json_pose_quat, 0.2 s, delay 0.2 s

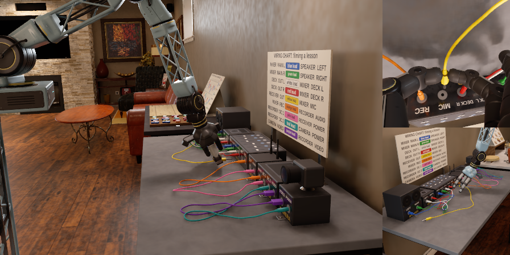R 801 -80 39, 44 11 -89, 15 97 19, 7, tips 0 -18 158, 30 94 177, 0 12 161, -30 94 176. Camera 284 -1398 469, 29 94 -20, 95 -30 -3
{"arm": {"position": [0.801, -0.080, 0.039], "rotation": [0.221, 0.096, 0.967, 0.079], "gripper": 0.007, "thumb": [0.000, -0.018, 0.158], "index": [0.030, 0.094, 0.177], "middle": [0.000, 0.012, 0.161], "ring": [-0.030, 0.094, 0.176]}}

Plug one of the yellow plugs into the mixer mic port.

{"arm": {"position": [0.804, -0.080, 0.038], "rotation": [0.223, 0.095, 0.967, 0.082], "gripper": 0.000, "thumb": [0.000, -0.008, 0.152], "index": [0.030, 0.091, 0.178], "middle": [0.000, -0.003, 0.152], "ring": [-0.030, 0.092, 0.177]}}
